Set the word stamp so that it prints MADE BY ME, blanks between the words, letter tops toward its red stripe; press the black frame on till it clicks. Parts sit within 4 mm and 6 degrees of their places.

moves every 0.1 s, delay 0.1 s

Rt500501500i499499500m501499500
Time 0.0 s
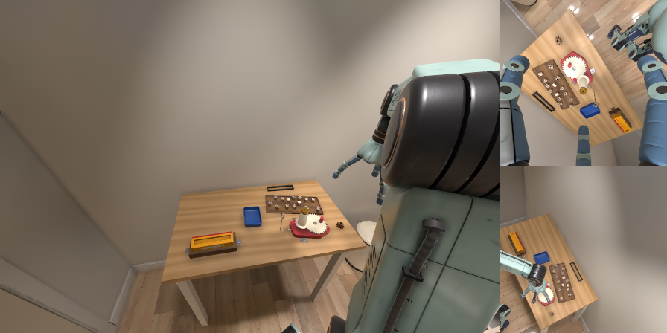C535 R595590359500600500418500443142t500418647i571541647m429541647e549517284

Rt500504500i493496501m507496501
Rt500523506i477487506m523487506
Rt500537507i475486505m525486505
Rt500537505i475486503m525486503
Rt500541498i475486500m525486500
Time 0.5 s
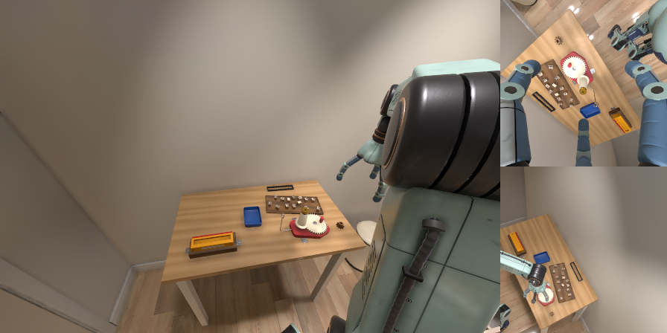C535 R595590359500600500418500443098t500445653i550529652m450529652e549517284

Rt500542489i479488498m521488498
Rt500541483i483490497m517490497
Rt500538475i489493495m511493495
Rt500532469i493496496m507496496
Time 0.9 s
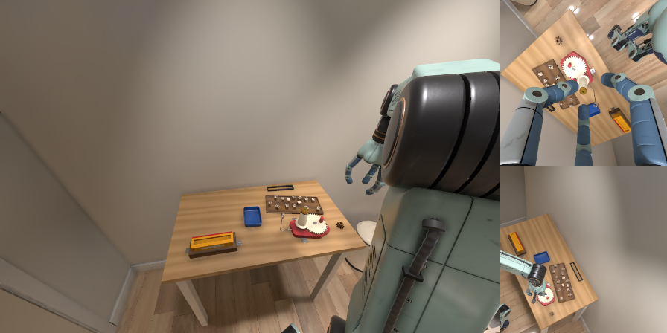C535 R595590359500600500418500443028t500496641i526515650m474515650e549517284

Rt500525473
Rt500517479
Rt500508485
hold
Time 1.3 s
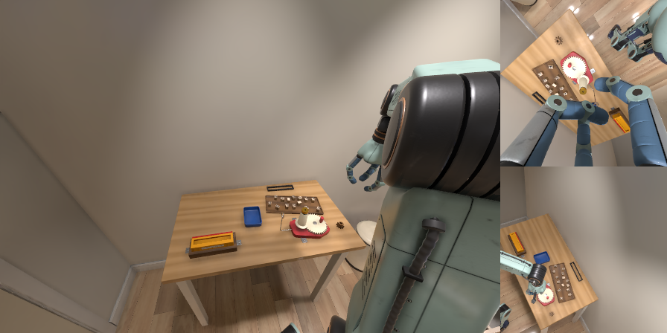C535 R595590359500600500418500443035t500527610i521512646m479512646e549517284

Rt500500494 B501499495
Rt500500496 B505497483
B510493468
B515490453
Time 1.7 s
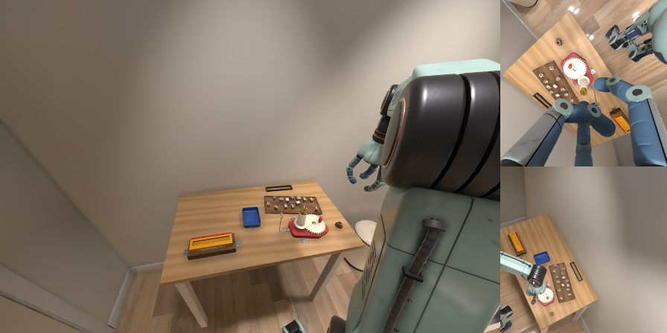C535 R595590359500600501418500443036t500528601i521512646m479512646e549517286

B518488442
B520486434
Rt500500501 B520485432
B520485432
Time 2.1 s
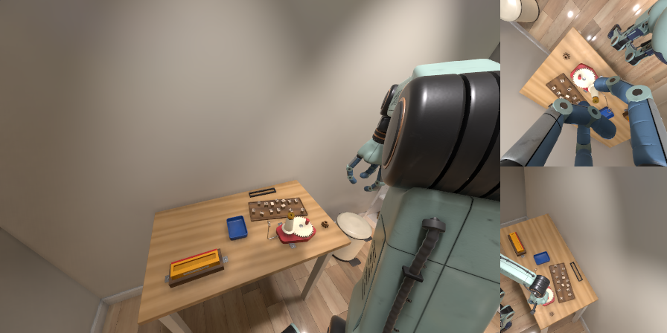C535 R595590359500600500418500443036t500528600i521512646m479512646e550517286

Rt500500502 B519487439
B516489448
B512492460
B507495475
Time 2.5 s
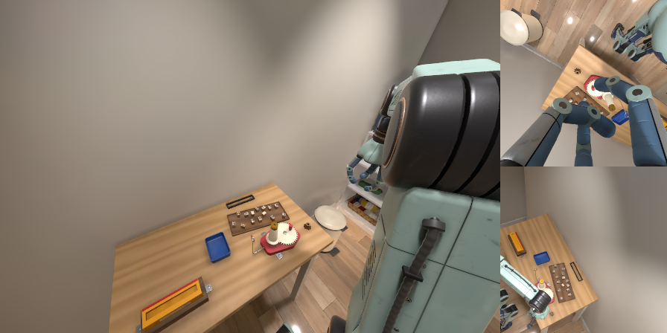C535 R595590358500600500418500443036t500528602i521512646m479512646e549517285

hold
hold
hold
hold
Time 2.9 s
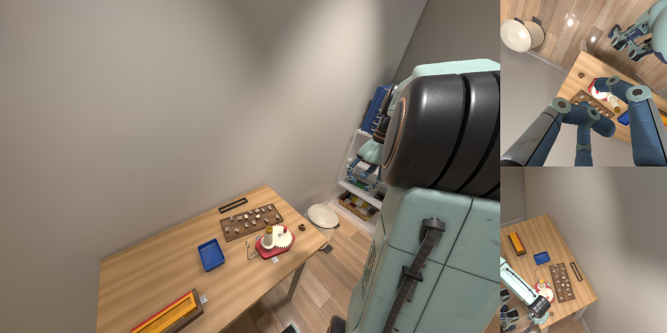C535 R595590359500600500418500443036t500528602i521512646m479512646e549517284

hold
hold
hold
hold
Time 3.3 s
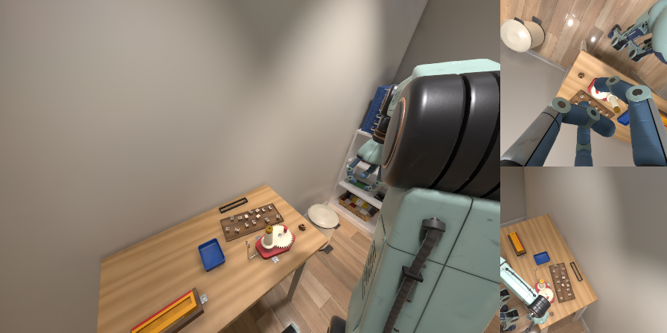C535 R595590359500600500418500443036t500528602i521512646m479512646e549517284

R488505505500503500500
R475510511500506500500
R463515517500510500500
R455519521500513500500
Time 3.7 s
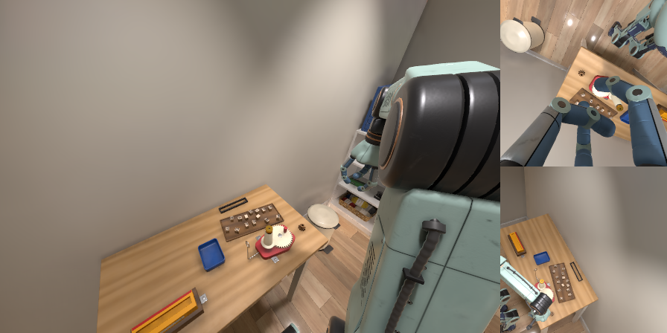C535 R588593362500600500415500448036t500528602i521512646m479512646e547517285

R450521523500514500500
R449523524500515500500
R448524524501516501500
R448525524501516501500
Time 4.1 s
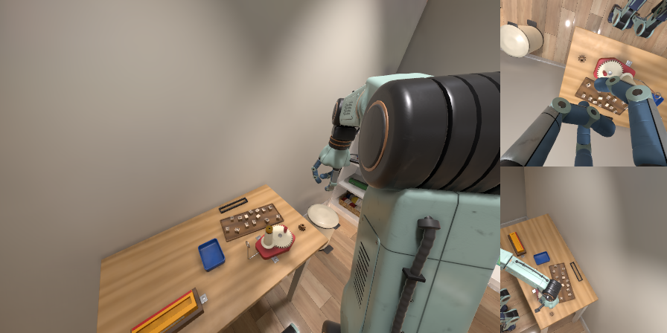C535 R565603372501600500405500468036t500528602i521512646m479512646e544519290

R449526524501515501500
R449527524501515501500
R449528524500515501500
R450528524500515500500
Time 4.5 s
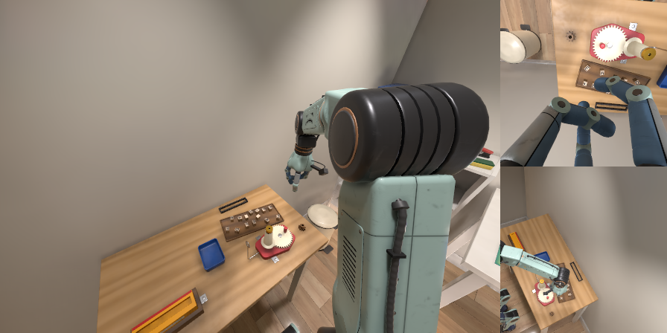C535 R543614381500600500400500491036t500528602i521512646m479512646e540524300

R451529523501515500500
R453528522501514501500
R463523517501511501500
R472518513501508501500
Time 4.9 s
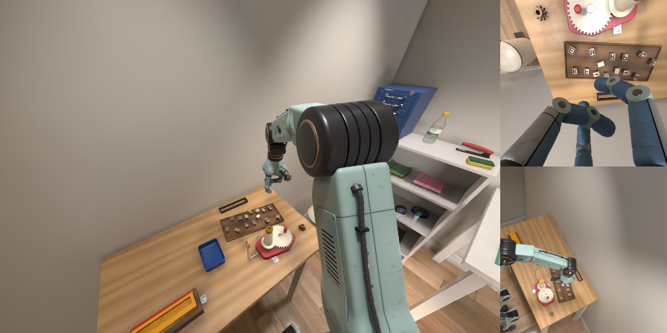C535 R522627390501600500401501512036t500528602i521512646m479512646e533531311

R485509507501505501500
hold
hold
hold
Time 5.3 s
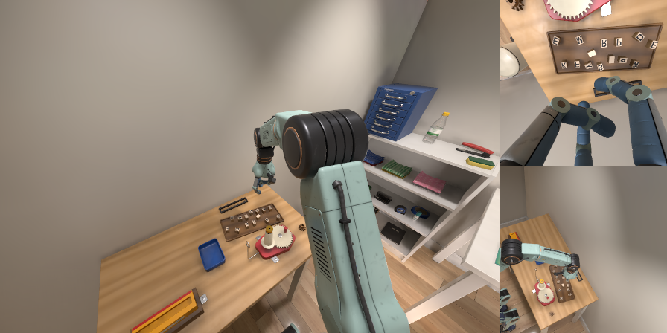C535 R516630393500600500402500519036t500528602i521512646m479512646e532533313

R491508499500497500500
R480518497500493500500
R469528495500491500500
R462534493500490500500
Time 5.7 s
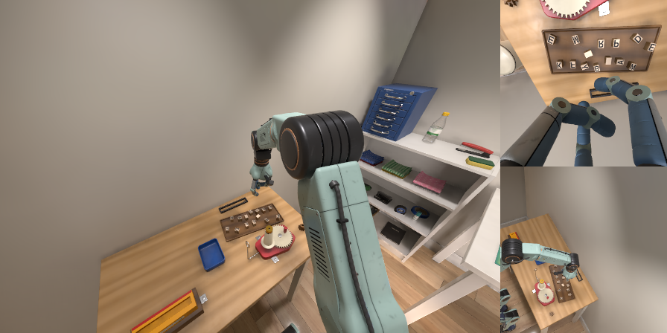C535 R510635392500600500401500512036t500528602i521512646m479512646e528536315

R458537492500489500500
R457538492500489500500
R458537493500489501500
R461534493500489501500
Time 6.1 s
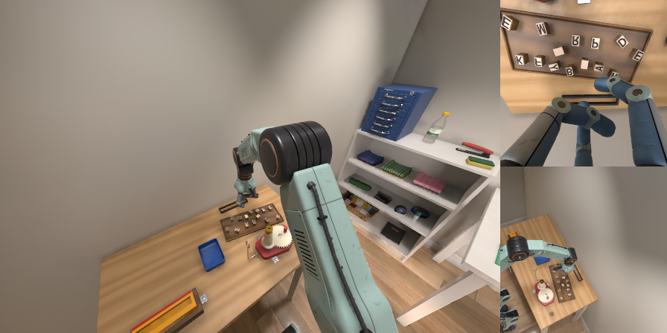C535 R492652388501600500400501496036t500528602i521512646m479512646e519543320

R469528494500490501500
R477520495500493500500
R488510498500496500500
hold
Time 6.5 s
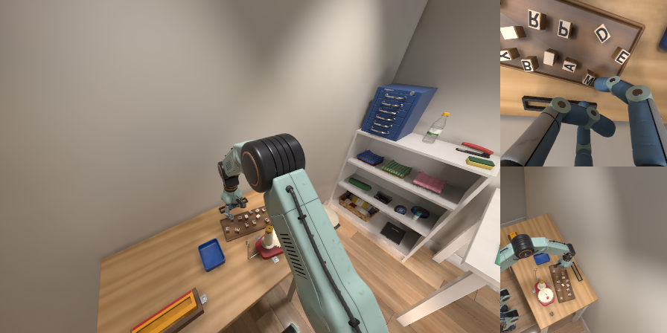C535 R479663385501600500401501483036t500528602i521512646m479512646e513549322

R500500500
hold
R501501500
R504507500t500500499
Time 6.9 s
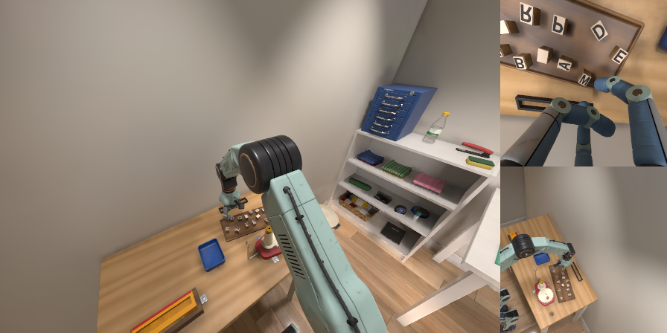C535 R479663386500600500402500482036t500528602i521512646m479512646e513549323

R506513500501501501500
R506516500t500500501
R504515500500501500500t500500501
R501512500
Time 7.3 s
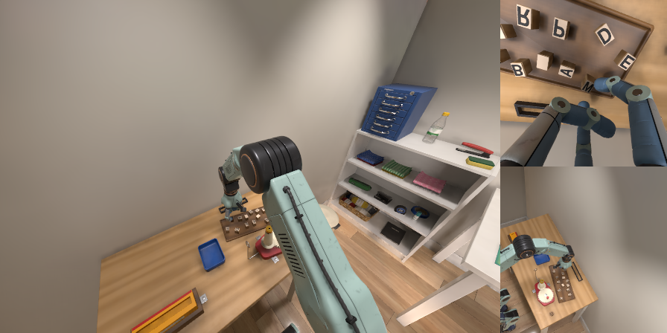C535 R481668386499600501401500483036t500528602i521512646m479512646e513551324

R500509500
hold
R500501500t500500499
hold
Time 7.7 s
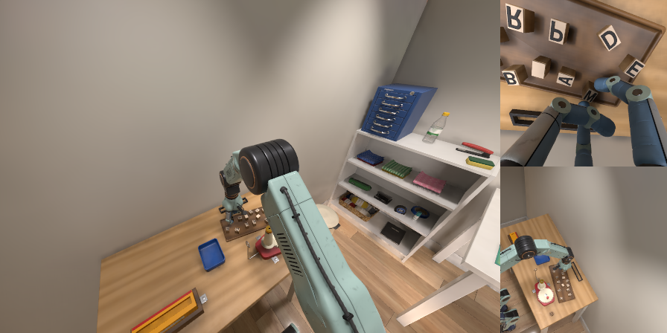C535 R481672386500600500401500483036t500528602i521512646m479512646e512552325

Rt500500501
Rt500500501i497498501m503498501
hold
hold
Rt500500499i497498500m503498500
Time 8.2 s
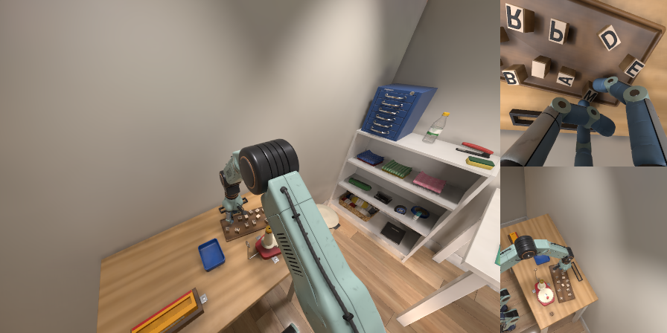C535 R481672386500600500401500483032t500528603i519511647m481511647e512552325

hold
Ri497498500m503498500
hold
Ri497499500m503499500
Ri497499500m503499500
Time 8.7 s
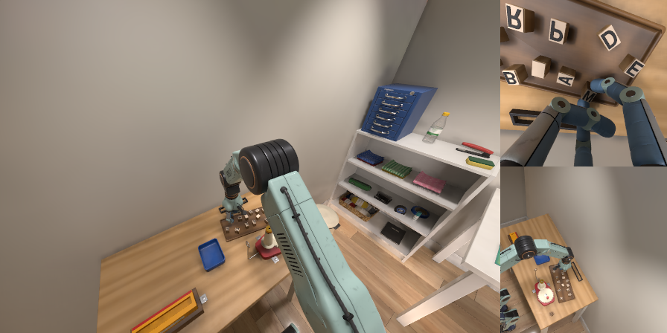C535 R481671386500600500401500483029t500528602i517509648m483509648e512552325

hold
Ri496500500m504500500
hold
Rm505500500
R500499500
R500491500
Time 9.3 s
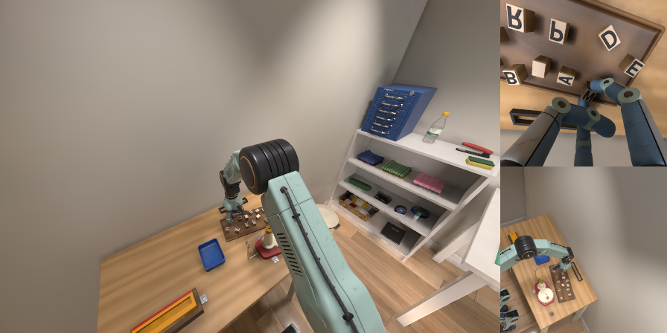C535 R481671386500600500401500483028t500528602i517509649m484509649e512552325

R499481498500501500500
R497472491500505500500
R494467483500511500500
R491471474500519500500
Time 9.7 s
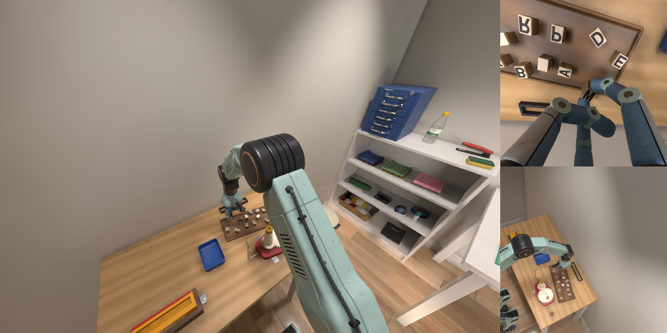C535 R480660382499600501400499492028t500528602i517510649m484509650e514545319

R488477467500527500500
R487483463500535500500
R486487461499539500500
R485491461499541500500
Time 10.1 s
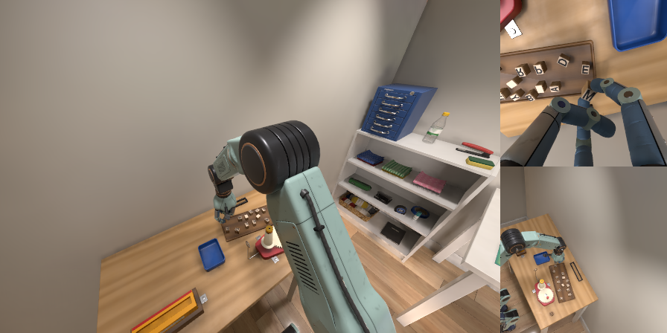C535 R475652366500600501408499540028t500528602i517510649m484509650e514536308

R485494461499542500500
R486497460499542501500
R485498459500542501500
R485499460500542500500
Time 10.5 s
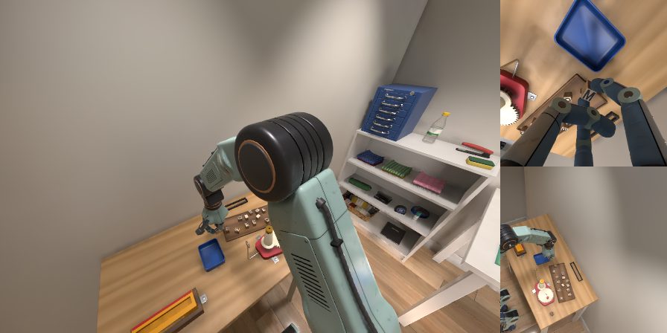C535 R468650348500600501450499586028t500528602i517510649m484509650e514530299

R486500461499541500500
R485501460499542501500
R485500461500542501500
R485500460500542501500
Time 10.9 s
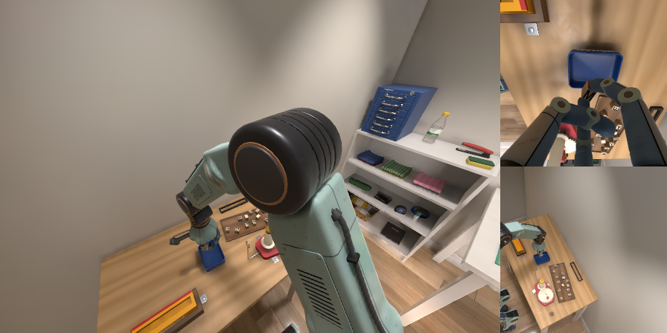C535 R462650331500600501510499600028t500528602i517510649m484509650e513527292

R485500460499542501500
R485500460499541501500
R486501460499539500500
R486502460499533500500
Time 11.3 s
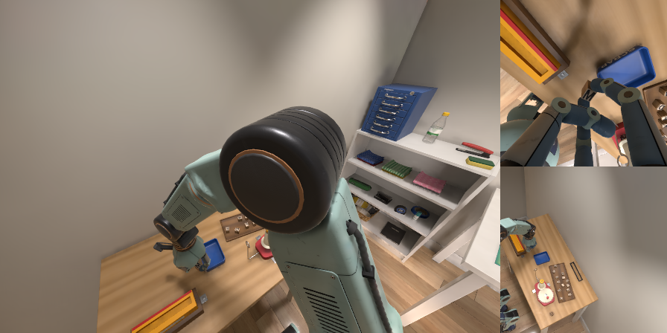C535 R456650313500600501565499576028t500528602i517510649m484509650e512525286

R485503462500526500500
R488506469500516501500
R492509477499508501500
R496506488
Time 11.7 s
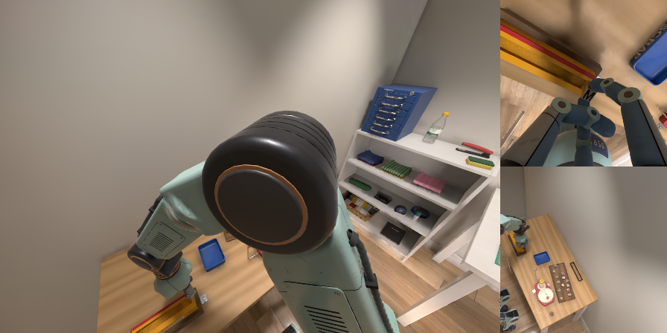C535 R451653299500600501583500556028t500528602i517510649m484509650e509526282

R498502497500501500500
hold
hold
R502502498
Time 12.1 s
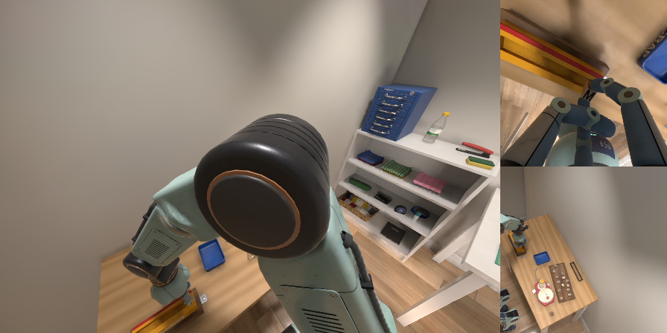C535 R450653298500600501583500555028t500528602i517510649m484509650e508526282

R504505496499500500500
R503509496
R502511499
R500510500500499500500
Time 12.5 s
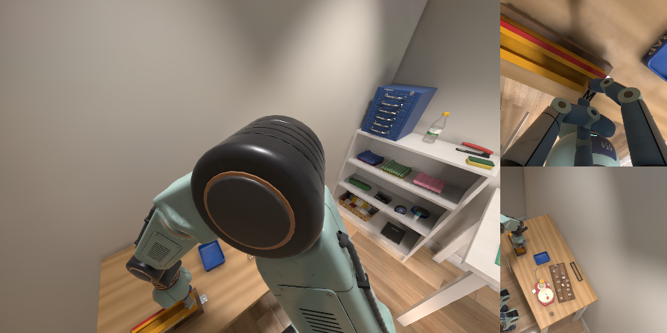C535 R451657297500600500583500555028t500528602i517510649m484509650e507527282

R500509500
R501508501
R502506502
hold
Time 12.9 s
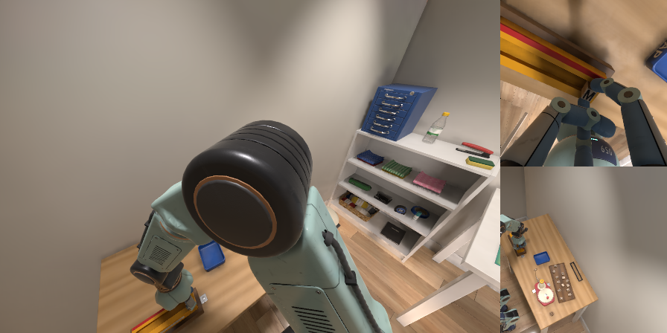C535 R452660297500600500583500556028t500528602i517510649m484509650e505528283

hold
hold
Ri502501500m497502500
Ri503502500
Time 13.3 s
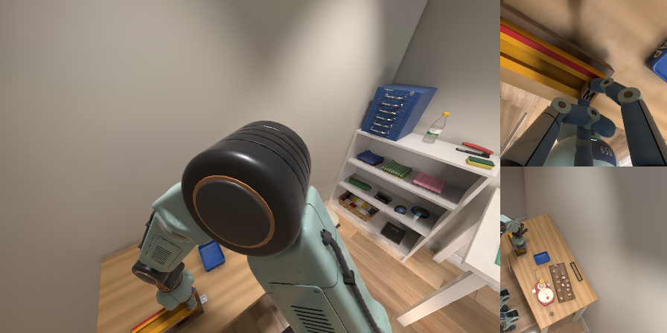C535 R452660297500600500583500556029t500528602i517510649m484510650e505528284

Rt500500501
Rm497502500
Ri502501499
Ri503501500m497501500
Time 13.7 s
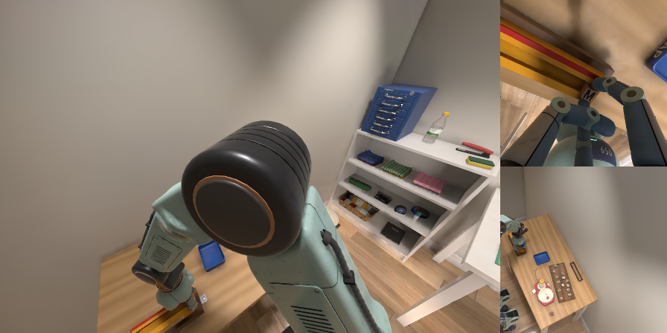C535 R452660297500600500583500556034t500528603i520511649m480512650e505528283

Rt500500499i503501499m497501499
hold
Ri501501499m497502499
Rm499501499
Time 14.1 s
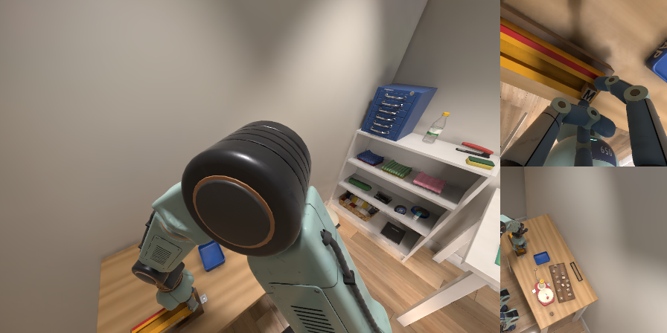C535 R452660297500600500583500556038t500529602i522513648m477513649e505528283

Rt500500501i499500499
Rm501499499
R500498500m501499499
R501489502t500500499i500500499
R502481507m501500499
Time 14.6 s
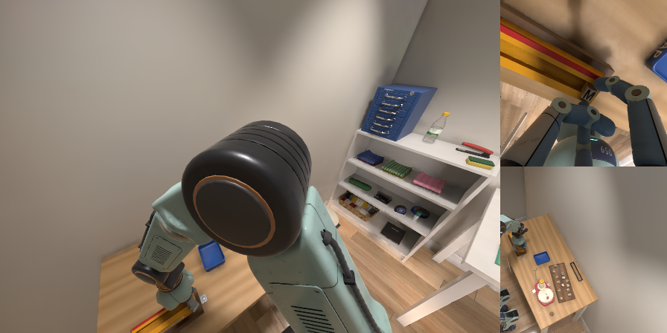C535 R452659297500600500583500556037t500528603i521512647m478513647e506527283

R505481523500501500500
R508487540500502500500t500500501
R512493550500503500500t500500501
R515498554500504500500
